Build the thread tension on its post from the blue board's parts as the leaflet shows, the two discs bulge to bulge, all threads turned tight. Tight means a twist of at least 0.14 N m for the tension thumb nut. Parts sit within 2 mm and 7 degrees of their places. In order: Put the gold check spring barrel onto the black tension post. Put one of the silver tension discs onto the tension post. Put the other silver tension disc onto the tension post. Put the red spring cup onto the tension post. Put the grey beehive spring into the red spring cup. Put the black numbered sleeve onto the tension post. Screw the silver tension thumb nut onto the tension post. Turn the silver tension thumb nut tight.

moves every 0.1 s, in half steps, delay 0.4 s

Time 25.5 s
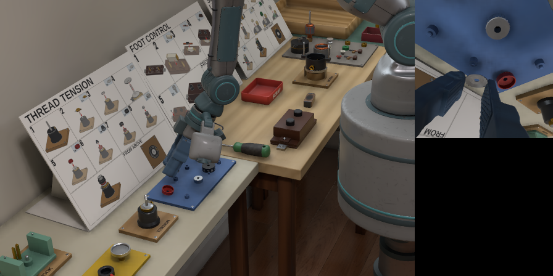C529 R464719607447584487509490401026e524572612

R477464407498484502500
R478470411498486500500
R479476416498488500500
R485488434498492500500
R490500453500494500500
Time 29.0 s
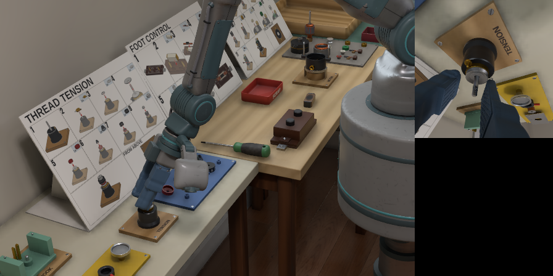C529 R452716567451584477529491405032e523574589

R504468499
R505448505501502504500
R514446536502510510500
R526464570502518516500
R531496594502524520500
R532526599505528523500
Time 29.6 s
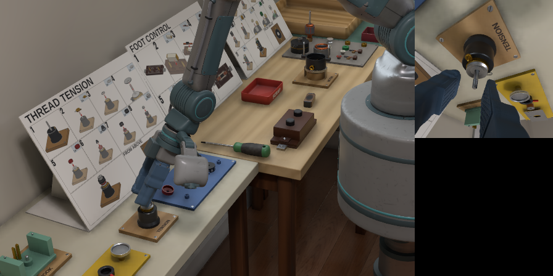C529 R452710567450583477529491405032e526570590

R531550594507528523500
R527560584507526521500
R522558563504520518500
R515550540503514512500
R510530516
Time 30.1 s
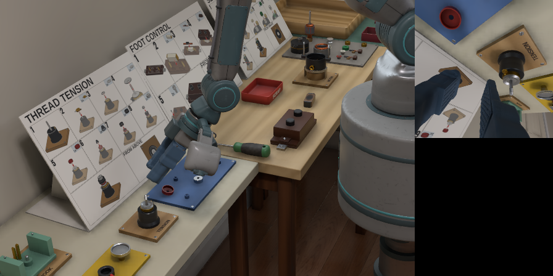C529 R459711588433574491510497401032e525571596

hold
hold
hold
R498508500
R496516501
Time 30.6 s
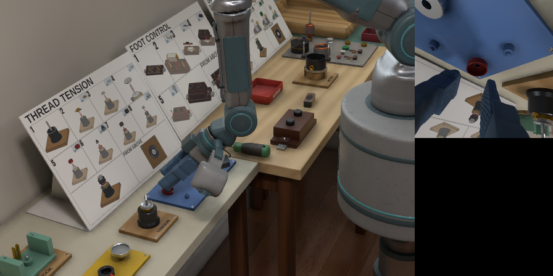C529 R462722597427568500500500400032e517582598

R496518501
R498512502
R500506502
R501502504
hold
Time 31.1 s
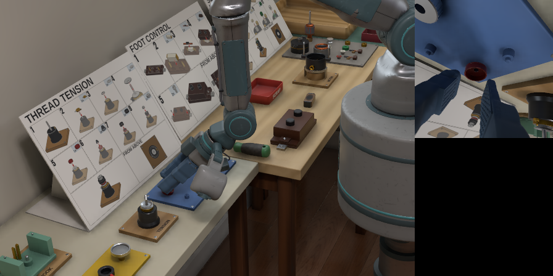C529 R461725597427568500500500400032e515585598

hold
hold
R502498502500500500490
hold
hold
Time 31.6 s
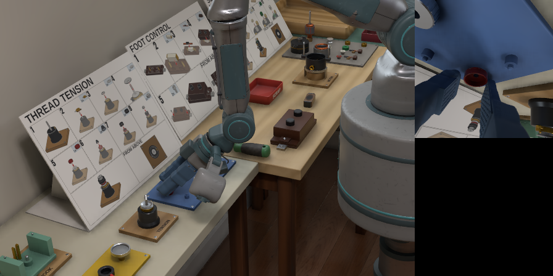C529 R460726598427568500500500400032e514587598

R502496500
R502490500
R504480499500500500493
R501468494498500500504
R497456484497502497500
R490448465496504491500
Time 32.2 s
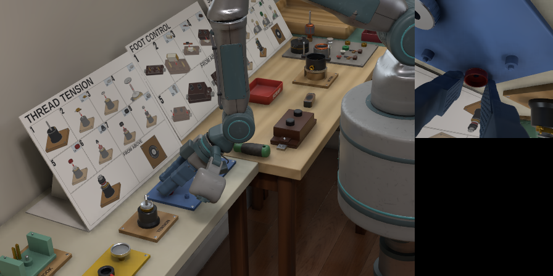C529 R460726598427568500500500400027e514586598

R484442446493506485500
R481442431490508484500
R479444425487508480500
R477450423487508480500
R476456428488506482500
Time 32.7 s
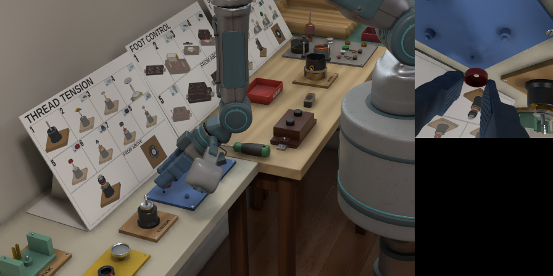C529 R459716593430571500498497400027e522575594

R481470434491504488500
R486486448494502493500
R493498467497500497500
R497500486498500498500
hold
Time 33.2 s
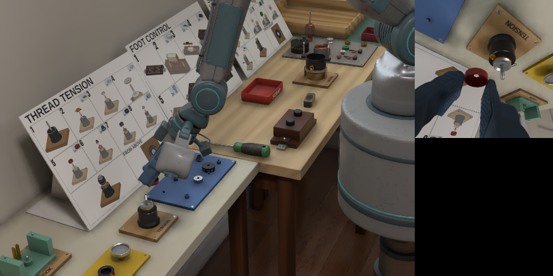C529 R452704574442581497489489401027e531565585

hold
R502496502
hold
R502498500
R500508502
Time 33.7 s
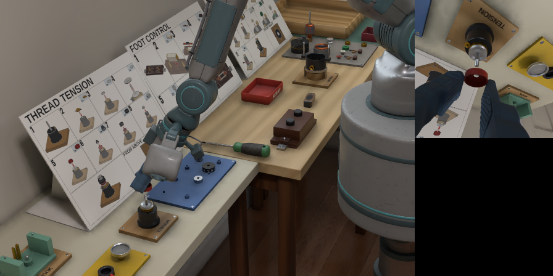C529 R450704568444583496488487402027e531566583

R500518502
R500518502
R502512502
R502508502
R502506502
hold
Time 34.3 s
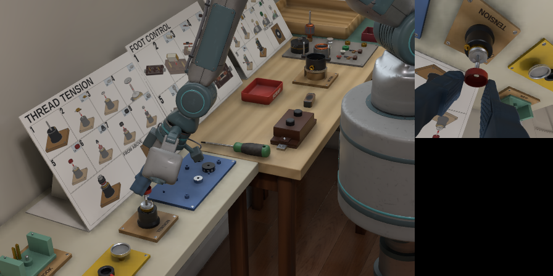C529 R450707568444583496488487402027e529569583

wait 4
R504498501
hold
hold
hold
R504506501
R504516501
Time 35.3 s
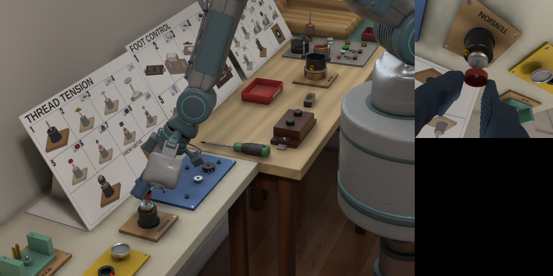C529 R450709568444583496488487402027e528570583

R502522502
R502520502
R502512502
R502504502500500500510
R502500502500500500506
hold
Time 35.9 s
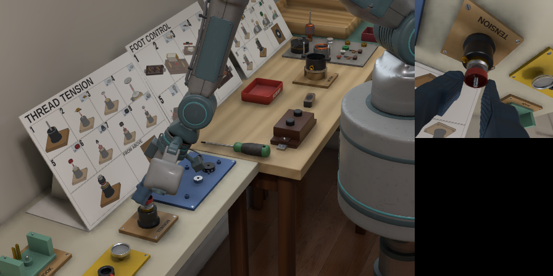C529 R450713568444583496488487402027e526573582

hold
R502496502
R502494500
R502490498
R502472500
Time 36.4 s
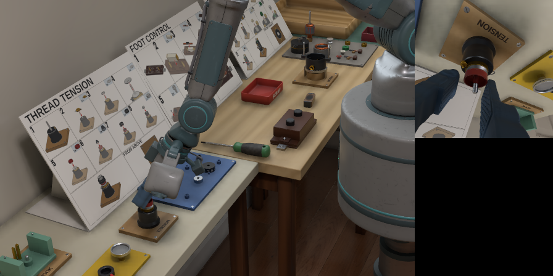C529 R450714568444583496488487402033e525574582

R505452505500498500500
R518446533503496495500
R530456563506494489500
R539478586506494482500
R545500594507492478500
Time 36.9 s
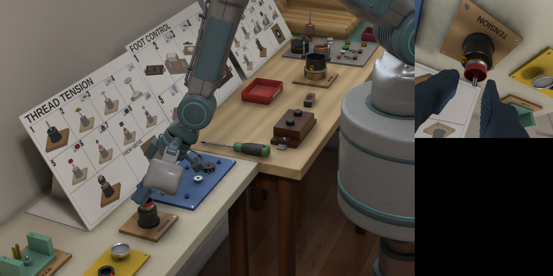C529 R450709568444583496488487402033e528570583

R548516596507490474500
R550524597504488471500
R551530599502486471500
R551534601500486471494
R550536597496486472500
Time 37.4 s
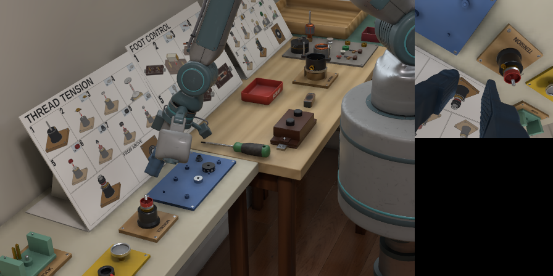C529 R459705588458591497494494400033e532562596

R549534594494486473500
R549534592492488475500
R547534590491492477500
R544534587491494479500
R539532582490496484500
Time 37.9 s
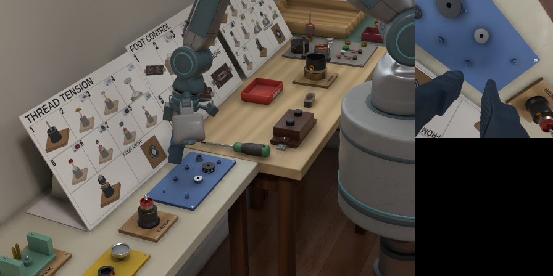C529 R471714613483598491505491401027e529566614

R533528564493498487500
R524522546494500493500
R513512522
hold
hold
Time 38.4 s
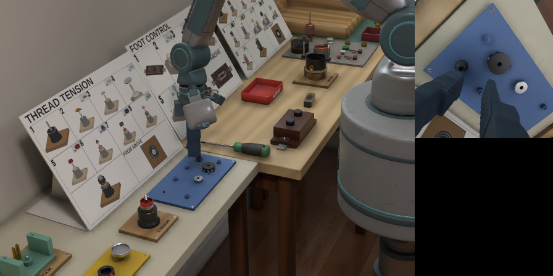C529 R482723634500598481508481402027e526575632

hold
hold
hold
R500498500
hold
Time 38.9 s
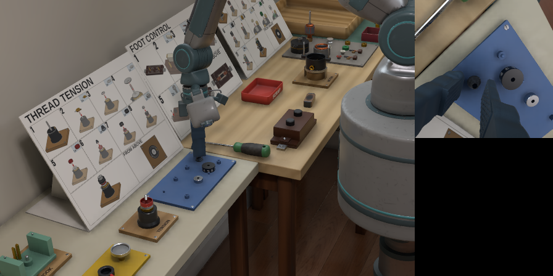C529 R483725637501598480508480402027e525577634

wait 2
R502508500500494498500
R504518499500486498500
R504520501
R502514502
R500506502
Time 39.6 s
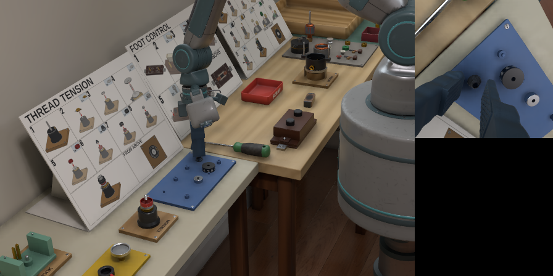C529 R483725637502598480509480402027e525577634

R502504502
hold
hold
R502500500500500500482
hold
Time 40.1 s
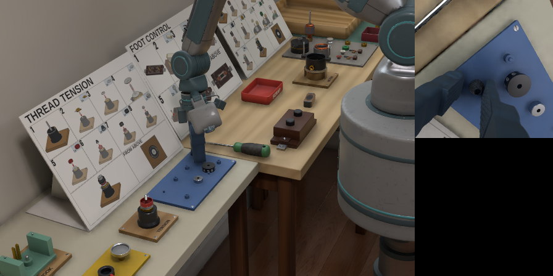C529 R483729637503598480514480403027e523581635

hold
hold
hold
R504500499500500500496
hold
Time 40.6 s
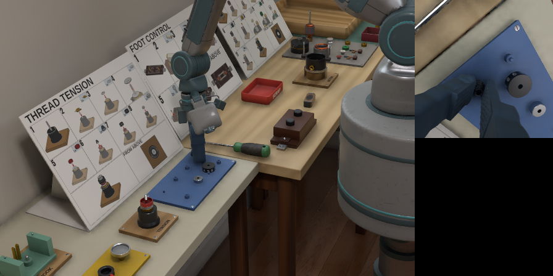C529 R483729637503598480514480403012e523581635

hold
R502490500
R502478498
R494466481
R487460460
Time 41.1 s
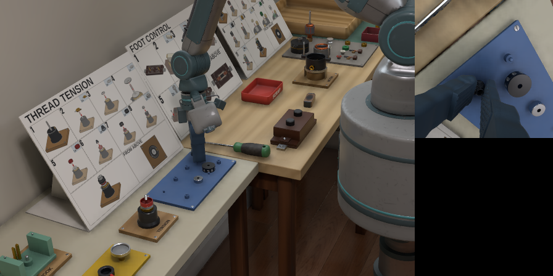C529 R483729637503598480514480403012e523580635

R477458435
R469460417500502500500
R463464406
R460466404498502500500
R462468404498502500500
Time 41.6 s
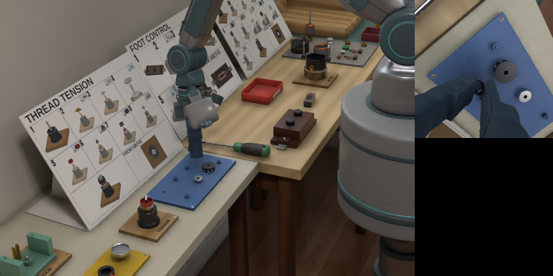C529 R480721630503598481514480403012e525575628

R462470404498504500500
R462470404
R462472404498502502500
R462474402498502502500
R462478402498504500500
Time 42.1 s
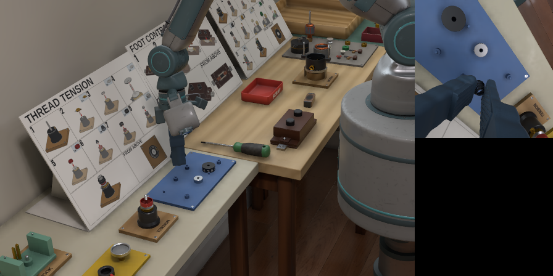C529 R470713605503598481511481402012e524572612

R463482406
R466488413
R475494432
R483500452
R493502477
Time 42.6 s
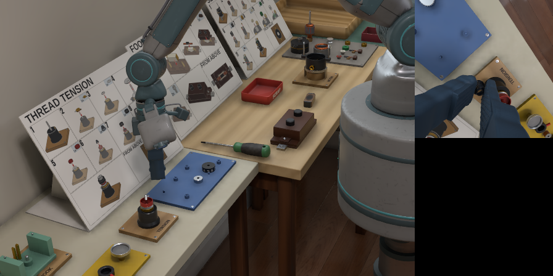C529 R459708580503598481509481402012e522574598

R498500492
hold
hold
hold
hold
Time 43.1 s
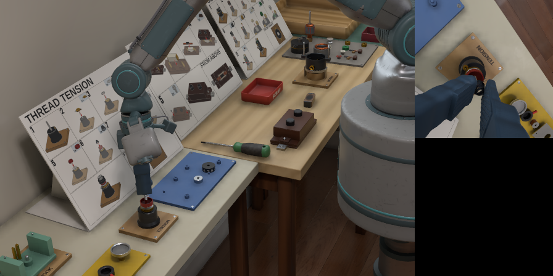C529 R454708569502598480509480402012e521577592

R504496501
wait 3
R503508503
R503518505
R503522505
R502518502
R504512501
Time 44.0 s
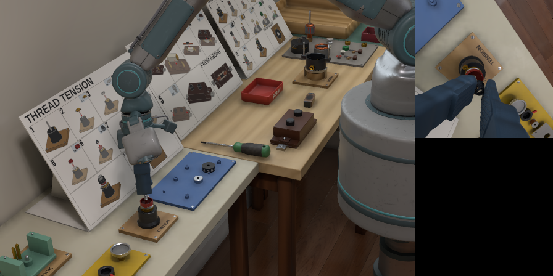C529 R454709569502598480509480402012e520577592

R502506500
R502504502
R502504502
hold
hold
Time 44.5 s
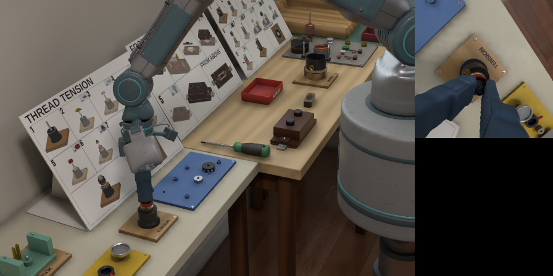C529 R455713569502598480509480402012e519580592

hold
R502496500500500500510
R502496500500500500507
hold
R504498501
hold
R504494499
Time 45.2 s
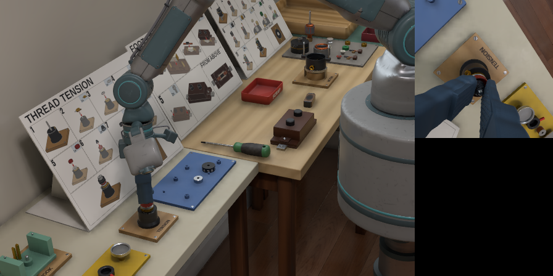C529 R454714569502598480509480402014e518581592

R504482501500502502500
R506462507501504506500
R516454527505506511500
R531462557510512518500
R544478578513518522500
R548490588514520526500
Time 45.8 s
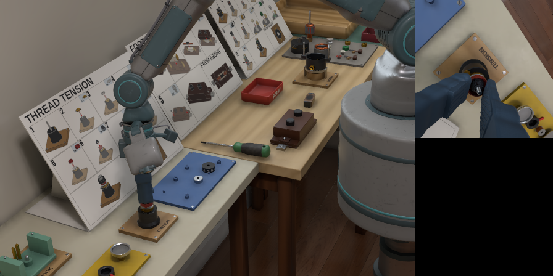C529 R455712570501598481508481402019e520578592

R546500588512522528500
R546508586512520528500
R547512590510520528519
R549516590506520529500
R551520591505522530500
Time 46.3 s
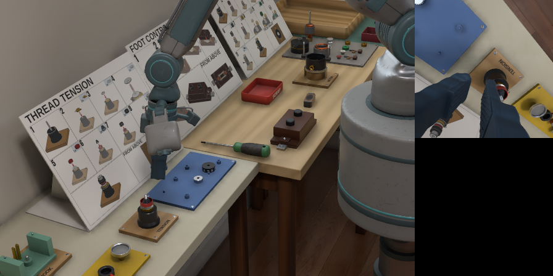C529 R463706586481598491498490401019e531563598

R552526595502524528500
R549528592501524522500
R547534584498524519500
R537540564499518513500
R522544536499510506500
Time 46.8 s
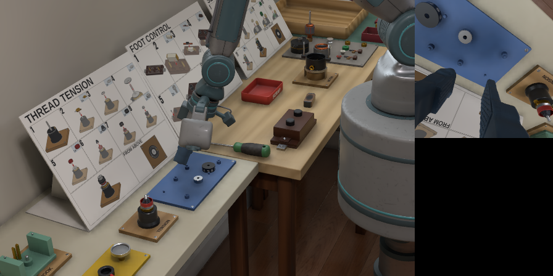C529 R475710608456590502481493402038e532562608

R509536512500504502500
R503518503
hold
hold
hold
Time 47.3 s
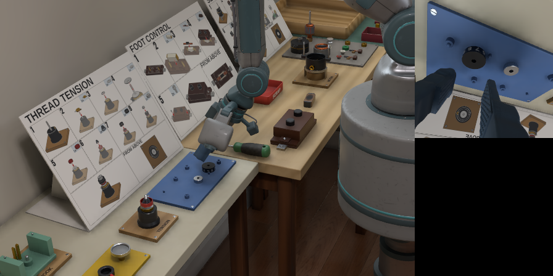C529 R484721624447584507468488406038e525572618

R502508500
R502518498
R502520498
R502512500
R504506501
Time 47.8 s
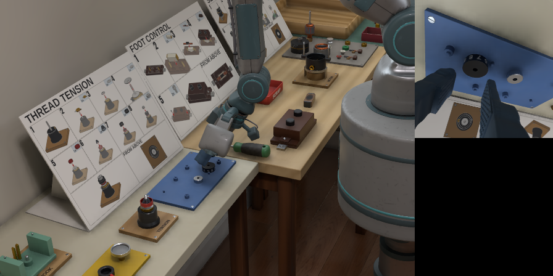C529 R484722624447584508468489406038e524573618

R505502503
R502500502
hold
R502498500500500500490
hold
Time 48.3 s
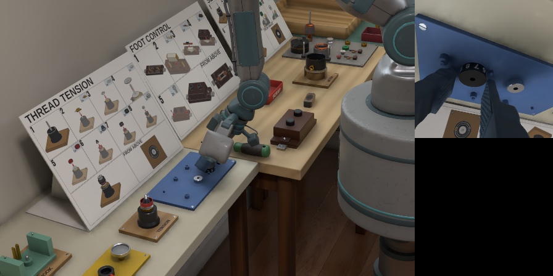C529 R484726624447584508468489406038e521577618

hold
hold
R502496502
R502486502500500500494
R502476498
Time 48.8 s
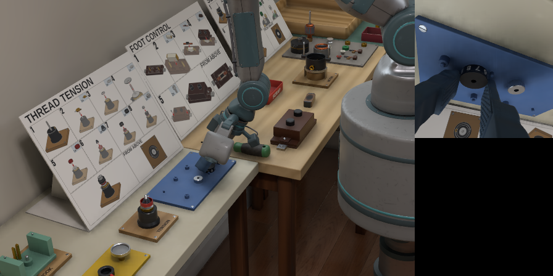C529 R484727624447584508468489406032e521577618

R494464483500490500500
R487460468500478500500
R480460455500470500500
R477466450500466500500
R476472448498464500500
R477474450498462500500
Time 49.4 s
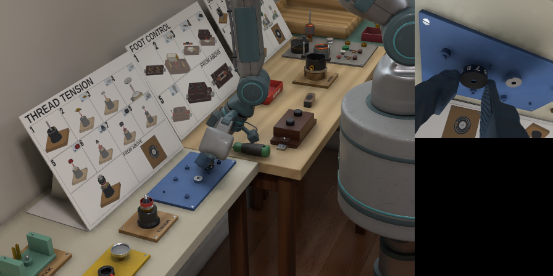C529 R483721622447584506472489405032e525571617

R477476454498462500500
R480478455500462500500
R482480457500464500500
R484480456498464500500
R484480456498464500500
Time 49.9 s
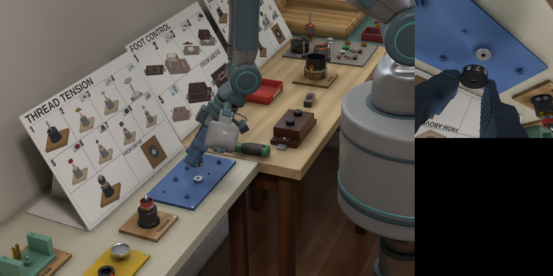C529 R476714609447584489503489401032e529565614

R483482459498462500500
R482482457500462500500
R484482456500464500500
R484482456500464500500
R485484458498462500500
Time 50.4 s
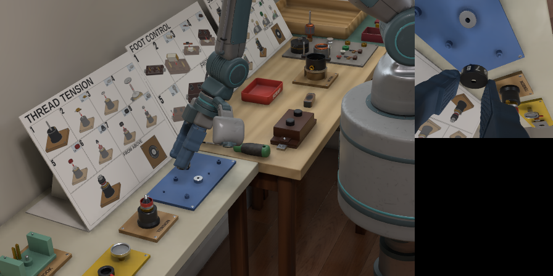C529 R471709598454584472535489407032e530564612

R484484456498462500500
R484484454500464500500
R481484451500464500500
R481484451500462502500
R478486447500462502500
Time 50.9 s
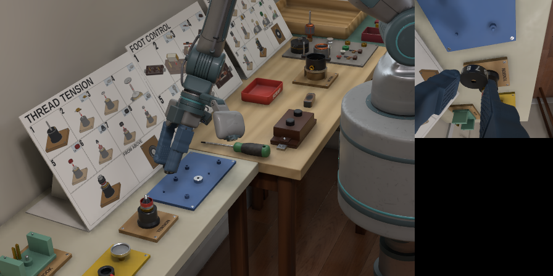C529 R466706587466584458564488424032e529565610

R478486446500464500500
R481494449500472500500
R485500460498478500500
R493502477
hold
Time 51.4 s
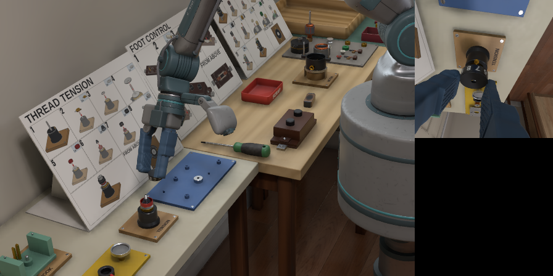C529 R460703573481584450585489449032e526569605

R502496500500500502500
hold
R502500502
R502510502
R504520501
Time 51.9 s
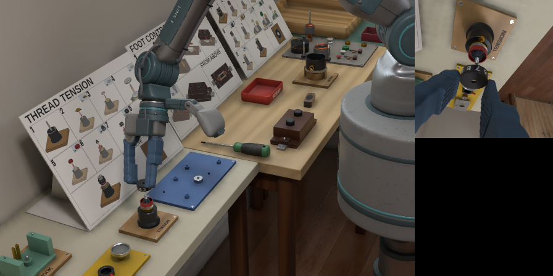C529 R457703566488584447591488461032e523572602

R504524499500498500500
R504522499
R502516500
R502512502
R502508502
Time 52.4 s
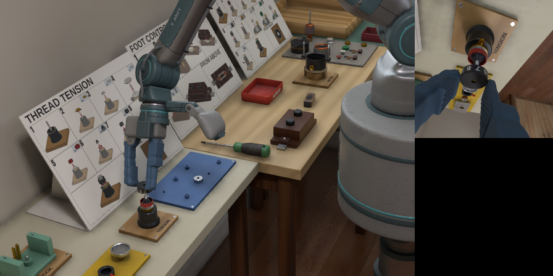C529 R457706566488584448591489461032e521575602

R502506502
hold
hold
hold
R502502500
